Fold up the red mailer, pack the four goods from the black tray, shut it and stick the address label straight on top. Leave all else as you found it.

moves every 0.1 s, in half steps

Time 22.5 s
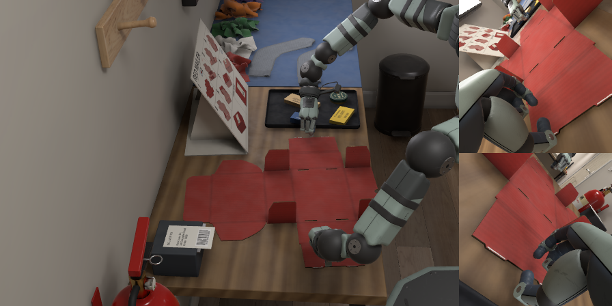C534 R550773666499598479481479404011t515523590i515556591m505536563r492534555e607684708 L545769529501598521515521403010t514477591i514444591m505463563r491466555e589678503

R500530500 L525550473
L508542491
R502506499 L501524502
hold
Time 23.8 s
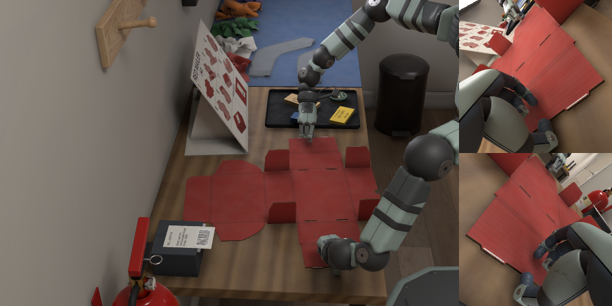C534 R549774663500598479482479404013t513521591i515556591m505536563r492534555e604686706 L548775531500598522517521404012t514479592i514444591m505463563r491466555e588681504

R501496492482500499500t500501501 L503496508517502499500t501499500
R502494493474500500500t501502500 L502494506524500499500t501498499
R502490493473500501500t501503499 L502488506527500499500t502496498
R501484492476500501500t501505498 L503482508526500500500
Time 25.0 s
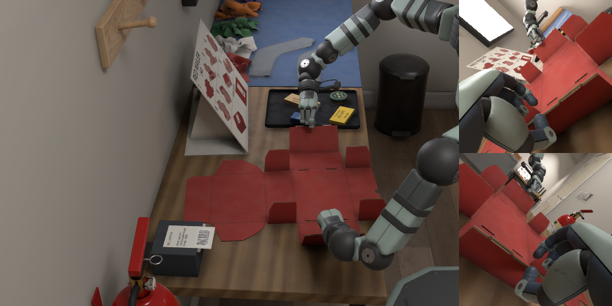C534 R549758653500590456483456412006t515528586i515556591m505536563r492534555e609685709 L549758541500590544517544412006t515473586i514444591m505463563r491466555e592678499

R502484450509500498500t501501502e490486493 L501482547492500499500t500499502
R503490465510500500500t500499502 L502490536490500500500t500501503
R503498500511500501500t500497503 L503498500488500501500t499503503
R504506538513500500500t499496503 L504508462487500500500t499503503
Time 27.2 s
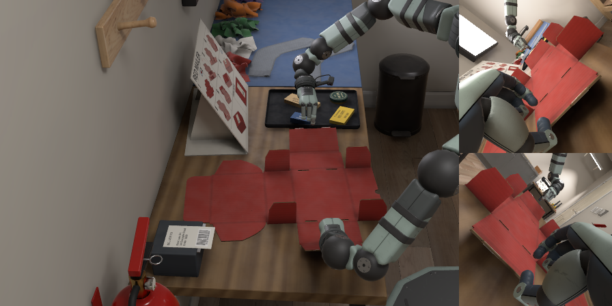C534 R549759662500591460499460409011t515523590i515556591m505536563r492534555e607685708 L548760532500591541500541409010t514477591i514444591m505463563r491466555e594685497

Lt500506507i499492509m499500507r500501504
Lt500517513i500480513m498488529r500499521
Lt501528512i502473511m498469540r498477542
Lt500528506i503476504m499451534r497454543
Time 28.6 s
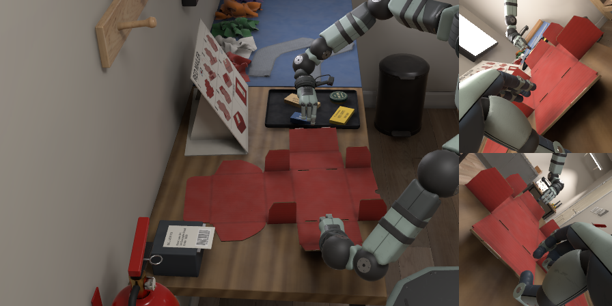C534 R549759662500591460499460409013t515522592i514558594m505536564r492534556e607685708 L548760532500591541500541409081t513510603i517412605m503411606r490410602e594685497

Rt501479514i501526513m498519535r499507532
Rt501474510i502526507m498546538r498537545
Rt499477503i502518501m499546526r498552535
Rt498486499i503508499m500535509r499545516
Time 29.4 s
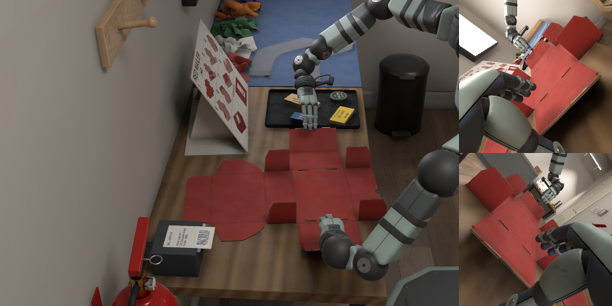C534 R549759661500591460499459409081t513490603i518590604m503590605r489590602e607685708 L548760532500591541500541409081t513510603i517412605m503411606r490410602e594685497

hold
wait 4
R504520466488500501500t500506502i500498501m500499500r500498500 L503520530511502501500t500493502i500501501m500501500r500501500
R506540435478500501500t500510501i500495501m500495500r500495500 L504540560520502500500t500490502i500505501m500504500r500505500
R503536429484500499500t500513501i500492501m500492500r500492500 L503534566516500498500t500487501i500508500m500508499r500508500
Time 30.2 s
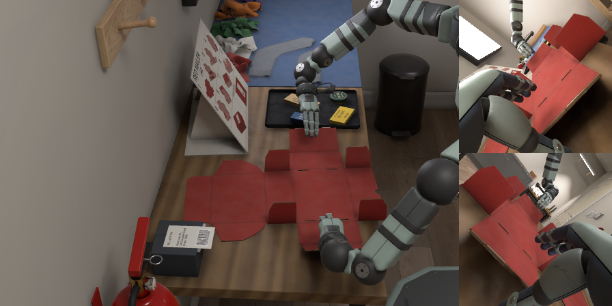C534 R550764654500588452500452412081t512494604i518587605m503588605r490588602e606691706 L549764538501588547499547412080t513505604i517414605m503412606r490412603e593692498

R500512437t500513500i500490500m500489500r500490500 L501508560t500488500i500510500m500510500r500510500
R502480453503500500500t500497500i500490500m500489500r500489500 L503476546497500502500t500502500i500510500m500511500r500511500
R503456468510500500500t500494500i500490500m500489500r500489500 L504454532490500503500i500505500m500511500r500511500
R504446472517502499500t501510500i500497501m501500500r500496500 L505444529483500501500i500505500m500505500r500504500
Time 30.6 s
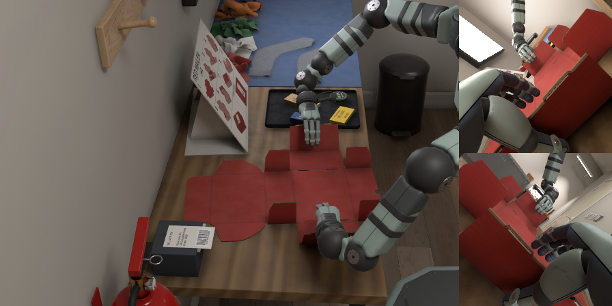C534 R550761644500588453499453412064t512498605i518575605m503575605r490575602e604688705 L548761548500588547499547412063t513501605i517426605m503425605r490425602e589684503

R503448468523500500500t502530497i500491501m500499500e494444495 L504448532477500500500i500504500m500505500r500504500
R501452462528500501500t503544492i499484500m500495500e489444489 L501454537470500500500t500490501i500505500m500501500r500504500
R500458454530500500500t503539488i499482498m500492499 L502460542468500502500t501473500i500511499m500505499
R501464449533500500500t499487501i500504499m500497500r500497500 L502464549468500502500t502457496i500518497m500508498
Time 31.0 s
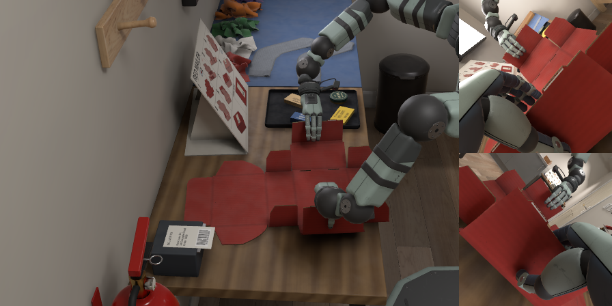C534 R550751637500596471499471404020t514532601i517560606m503570605r490575602e602676703 L549752556500596528499528404055t513498605i517432605m503429605r490430602e586661515

R502472443533500500500t498471503 L503472556467500500500t502461494i500517497m500508498
R501478436530500500500t498464503i501514500r500497500 L502480562470500500500t502474492i500517496m500513498r500501500
R500486444526500500500t499477499i501505500 L503488553476500501500t499515500i501488502m500498501r500502500
R502498496503500500500t499488499 L503502500499500498500t499524501i501479503m500492502r500498500
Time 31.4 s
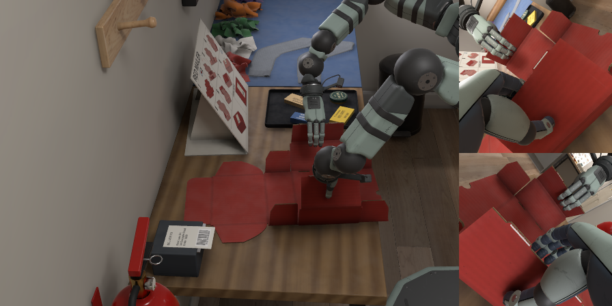C534 R550747625500600494499494400060t512499604i518572605m503571605r490572602e595666692 L549747566500600506499506400017t513473603i517447603m503440603r490431603e586647533

R502510552480500500500t500496500i500499500 L501514446523500497500t499528500i501475502
R503524576470500500500t500502500 L502530418534500499500t499520499i500491500
R503530576470498500500t500506501 L503536415533500500500t500511498i499501499
R503514573480500500500t500510501 L502506420518500501500t500499500i499505500
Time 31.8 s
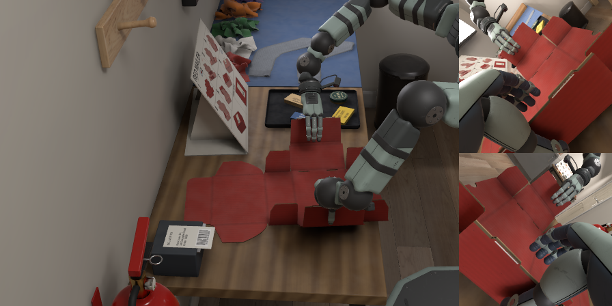C534 R550751638500597476499476403062t512496603i518571605m503571605r490571602e601674702 L549752553500597526499526403061t512502603i518426605m503430605r490429602e586661515

R506486564t500504501i500498500m500498500r500498500 L503464435501500502500t500497501i500502500m500502500r500502500
R518452539507500500500t500505500i500495500m500495500r500495500e526472518 L506434472483500501500t500492501i500503500m500504500r500505500
R533434513520500500500t500507500i500491500m500491500r500492500 L509430511472500499500t500490501i500505500m500504500
R547446486522500506500t500510500i500489500m500489500r500490500 L505458549474498500500t500488500i500505500
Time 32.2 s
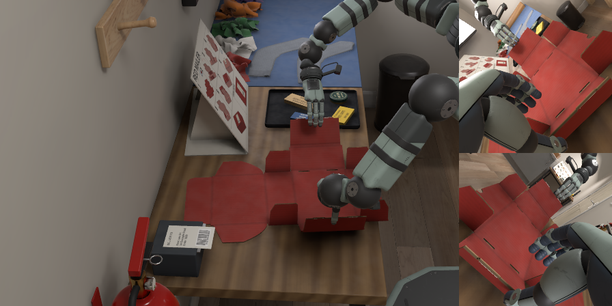C534 R553744647500598479499479402050t512504604i518566605m503566605r490567602e608669707 L549742546500598518499518402051t512496604i518431605m503433605r490433603e590650516

R560472464520500513500t500512500i500495500m500495500r500495500 L500496578483494501500t501489500i500506500m500503499
R568496445517502519500t500512500i500495500m500495500r500495500 L496518596490492500500t500499500i500501500m500501500
R574510435514502525500t500501500i500499500m500499500r500497500 L494524603492492499500t500499500
R575520437511504527500t501509499i500492499m500495499r500497500 L494530603492492499500i500499500
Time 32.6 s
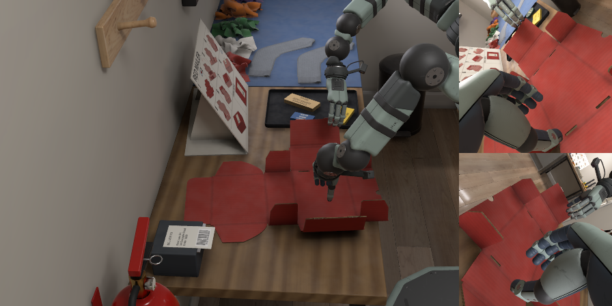C534 R564741639488599491499491400031t512516604i518559605m504560605r490560602e614663710 L548743562500600508503508400040t513488604i518435605m503435605r490434603e588645532

R572528442508504527500t501500500i500499500m500499500r500499500 L497534601493490500500
R565538450506506528500t500504500m500499500r500499500 L499544597494488502500t500499500
R554542459505506526500t500506500i500498500m500499500 L498554592494486502500
R533528477502504516500t501519495i500490497m500495498 L497562588496484501500
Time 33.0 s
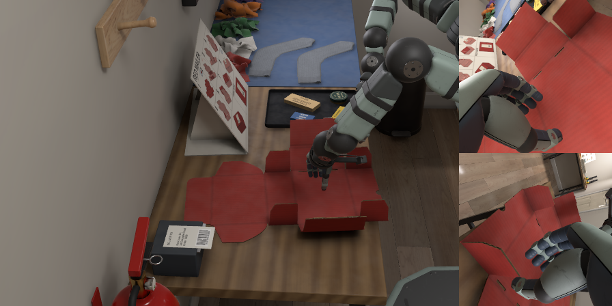C534 R579749626466594498497497400025t513519604i518557605m504557605r490558602e612667709 L547753586500600502513502401040t513487604i518434605m503435605r490434603e584650547

Rt500501500i500501500m500501500 L498560580496484501500
R502500499t500497501 L502538549
Rm500503501
L503498498
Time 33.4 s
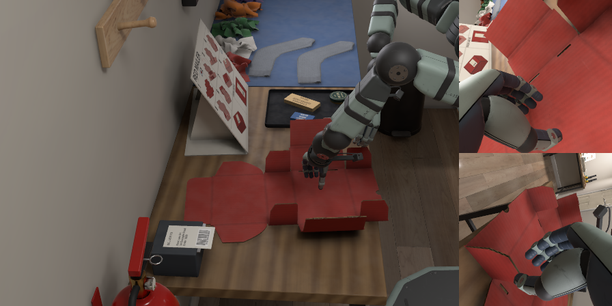C534 R581751626464593498496496400022t513522604i518557605m503558605r490558602e612668709 L547762597500600500520500402040t513487604i518434605m503435605r490434603e582656555

hold
hold
hold
hold
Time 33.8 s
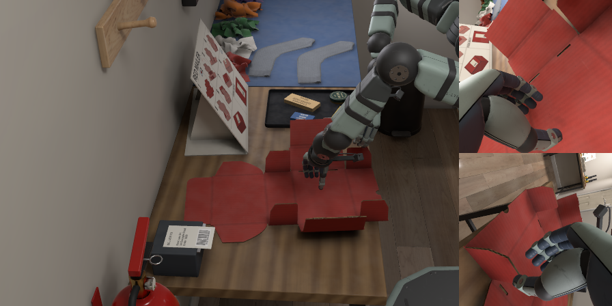C534 R581751626464593498496497400024t513521605i518558605m503558605r490558602e612668709 L547762597500600500520500402040t513487604i518434605m503435605r490434603e583656555

hold
L502498496
hold
hold
hold
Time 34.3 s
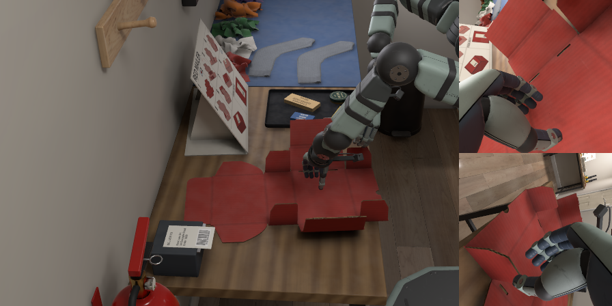C534 R581751626464593498496497400024t513521605i518558605m503558605r490558602e612668709 L547762597499600500520500402040t513487604i518434605m503435605r490434603e583656555

R492522496t500505500i500497500m500497500r500497500 L503532498500498500500
R484546495i500496500m500495500r500495500e475536487 L505564496
R478556494i500496500 L503562498
R481552495t500504499i500498500m500499500 L502538499
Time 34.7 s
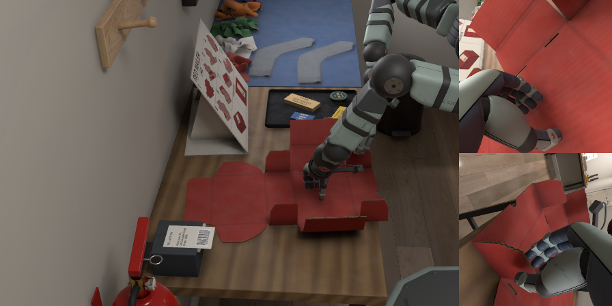C534 R577759625465593498496497400016t513526605i518554605m504554605r490554602e608674707 L547772597500600500520500402040t513487604i518435605m503435605r490434603e580664555

R492530496t501511497i500495499m500498499 L503518498500500500500
R499510498t500501500i500499500m499500500
Rt500497500m500499500 Li500498501m500498501
Rt499496502i500501501r500498500
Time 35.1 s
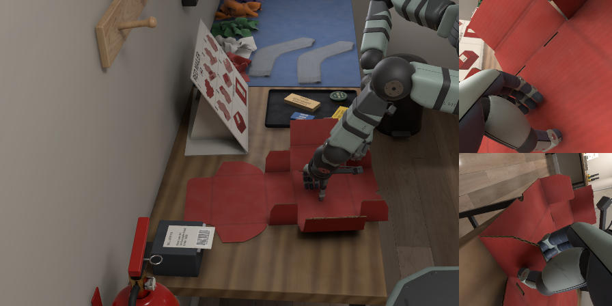C534 R576763625464593498496496400010t513529604i518552605m503553605r490553602e606676706 L547772597499600501520501402040t513488604i518436605m503436605r490434603e580665555

Rt500502500i500496500m500496500r500495500 Lt500498501
Rt500504500m500496500 Li500497501m500497501
Rt500505500i500494500m500496500r500495500 L504518495
R500500500t500504500i500495500m500496500r500495500
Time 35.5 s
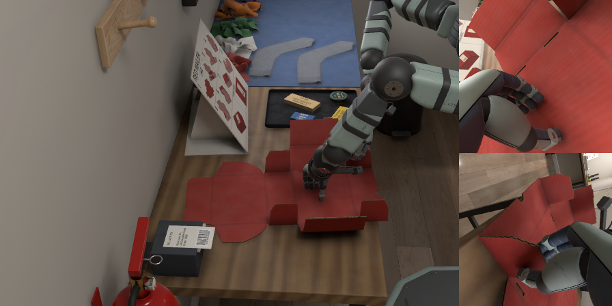C534 R576763624464593498496496400005t513531604i518548605m503549605r490548602e606676706 L547771597500600501520501402039t513487605i518436605m503435605r490434603e580665555

Rt500504500i500495500m500496500r500495500 Li500496500
Ri500495500m500495500r500495500 Lt499498500m500497501
Rt500499500i500497500m500495500r500500499
Rt500506498i500497499m500500499r500498499
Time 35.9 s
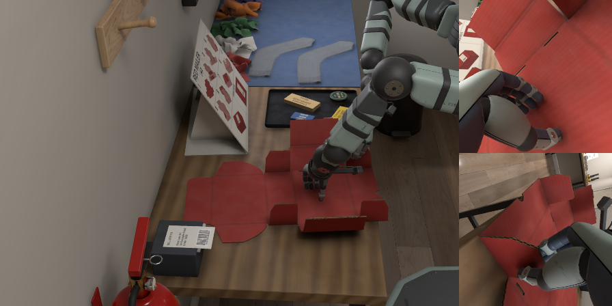C534 R576763625464593498496496400001t513531605i518544606m503544605r489544603e606676706 L547771597500600500520500402040t513487605i518435605m504435605r490434603e580665555

Rt501516494i499493496m500499498r500498499 Li499496501
Rt503524490i499490495m501497498r500498499
Rt503525489i499490495m501496498r501497499
R499500498500500497500t503525489i499489495m500495498
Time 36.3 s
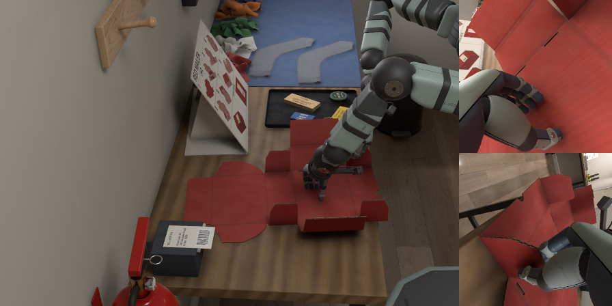C534 R576763625464593498496496400000t513532605i518542605m504544604r489544602e606676706 L547771597500600501520501402039t513487605i518435606m503435605r490434603e580665555

R492498499501498484500m500495498 Lm500497500
R482496499498498471500 Lt499499499
R473494498499498466500i498488494
R469494499499498463500 Li500495500
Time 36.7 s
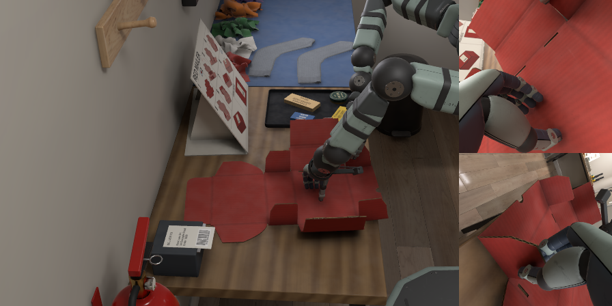C534 R574762624481598497497496400000t513533605i518543606m504544604r490544602e602673703 L547771597499600501520501402041t512487604i517435606m503433605r490434603e580665555

R464498500500498467500
R462500499499496476500
R460504498500498487500 Lm500500501
R458508497500498497500 Lt499499501m500501501
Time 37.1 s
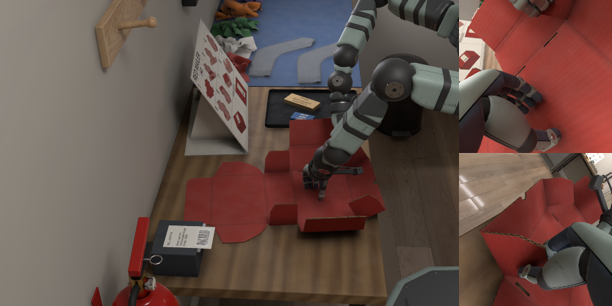C534 R569761624500600497500497400000t513533605i515543605m504544605r490544602e597671696 L547772597499600501520501402041t512487604i517435605m503432605r490434603e580665555

R460514498500498500500
R463518498 Lm500502501
R466522498500498503500 Li501496500
R470524498500496503500t500523489i502487494r500496498 Li501497500
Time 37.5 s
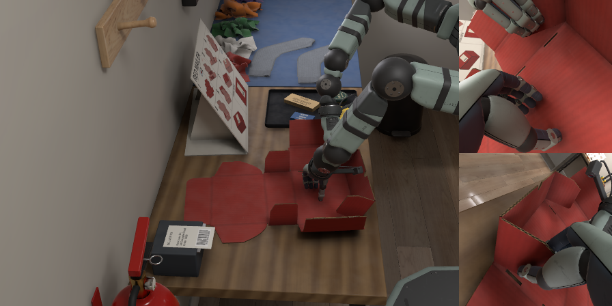C534 R562764624501600496502496400000t514534605i514543605m504544605r490544602e594673692 L547771597499600501520501402042t512487605i517433605m503433605r490434603e580665555

R475526497 Lm500502500
R480524497t500517493i502489496m500495498r500497499 Lt500498500m500501500
R486512498501500502500t500506498i501497499m500498499r500499500 Lt501492499i500504500m500502500
R493500498t500499500i499500500m500501500r501500500 Lt501487498i500508499m500504499
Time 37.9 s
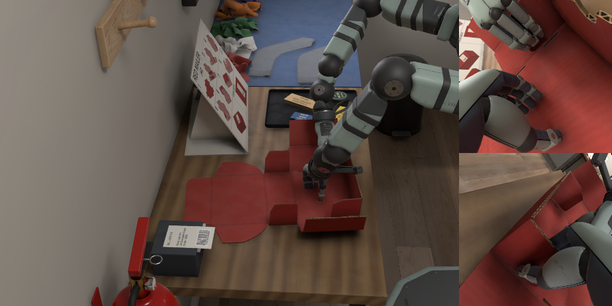C534 R559767624501600497503497400000t515533605i516544606m503544605r489545603e591675690 L547772597499600500520501402043t512488605i518431605m503433605r490434603e580665555

R496496498i499501500r500501500 Lt501482497i499510499m500505499
R492492499t499500500m500501500r500502500
R476490501501506502500t499500500i500501500m500502500r500502500 Lt501487498
R458490502503512500500t499497500i500504500m500504500r500505500 L505514494t500497500i500506500m500500501
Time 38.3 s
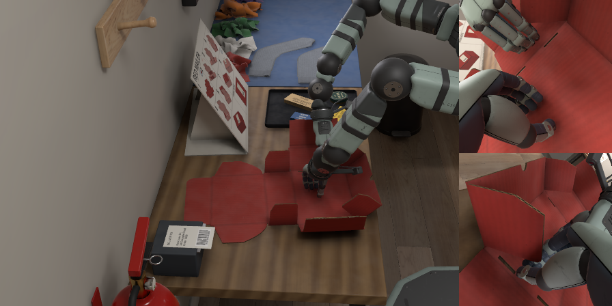C534 R556766624500600497501497400001t514532605i515545605m503546605r490546603e591674689 L547772597500600501520502402023t513473602i517437604m503438604r490434603e580665555

R464490492503514500500t499494500i501508500m500507500r500507500 L505494491t499512502i500500501m500498501r500502500
R480492480503510500500t499491500i502511500m500509500r500508499e491508489 L503472488t499506502m500500501
R490492475503508500500t499489500i502512500m500511500r500508499e491508489 L488442484499504498500i500502500m500504500r500505500
R496494472t499488500i502512500m500512500r500509500e489502483 L474424472499510496500i500504500r500506500
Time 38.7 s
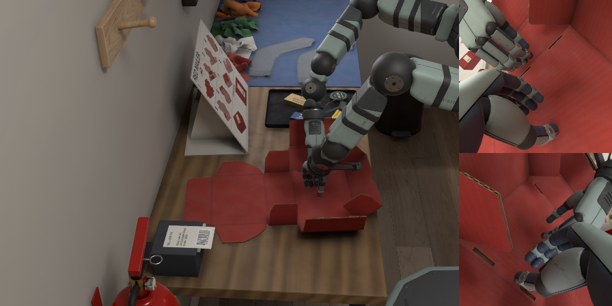C534 R550764621500600499493499400019t513524605i516555605m503555605r490554602e590674687 L546766595501600500519500402030t512480604i517437605m503438605r490436603e581660554

R498496471501504502500t499488500i501511500m500512500r500511500 L464428460500514493500m500504500r500506500
R496496468501506502500t500488500i501511500m500512500r500512500 L458440449502514493500i500499500m500499500
R496498462500508500500i500508500r500511500 L454452440502512493500t501494499i500502500m500501500
R500502457500508500500i500505500 L453464433502512493500t500499500i500501500
